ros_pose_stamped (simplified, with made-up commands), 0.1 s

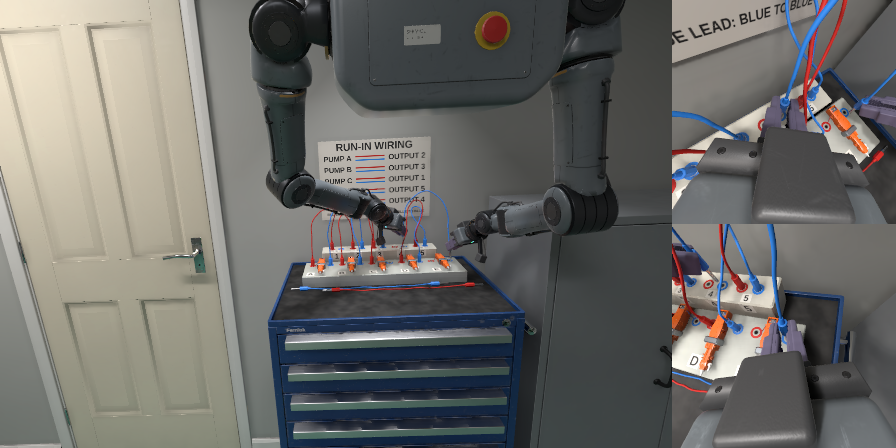R 528 -214 98, 77 28 -58, 34 -94 0, 13. L 603 -54 136, 61 -55 -56, -67 -75 1, 12. Base. Camera -602 157 463, 97 2 -23, 1 -100 -5
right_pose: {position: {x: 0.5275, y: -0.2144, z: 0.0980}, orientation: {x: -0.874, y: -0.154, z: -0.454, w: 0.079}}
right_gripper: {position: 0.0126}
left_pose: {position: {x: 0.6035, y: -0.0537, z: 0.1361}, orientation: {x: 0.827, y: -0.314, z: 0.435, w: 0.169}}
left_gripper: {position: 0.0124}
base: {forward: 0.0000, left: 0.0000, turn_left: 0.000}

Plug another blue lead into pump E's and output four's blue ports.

right_pose: {position: {x: 0.5279, y: -0.2138, z: 0.0977}, orientation: {x: -0.874, y: -0.154, z: -0.453, w: 0.079}}
right_gripper: {position: 0.0003}
left_pose: {position: {x: 0.6039, y: -0.0540, z: 0.1348}, orientation: {x: 0.828, y: -0.315, z: 0.433, w: 0.167}}
left_gripper: {position: 0.0000}
base: {forward: -0.0001, left: 0.0002, turn_left: 0.000}
